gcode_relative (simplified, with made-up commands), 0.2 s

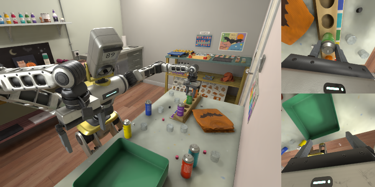R 358 -298 312, 0 0 -100, 0 -100 0, 110. L 375 541 109, 0 0 -100, -98 19 0, 44. Base. Camera 718 -447 632, -58 68 -45, 77 64 -4

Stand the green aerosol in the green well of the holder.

T2 G91 G1 X-0.1 Y0.0 Z-1.2 A0.0 B0.0 C0.0 S27.8
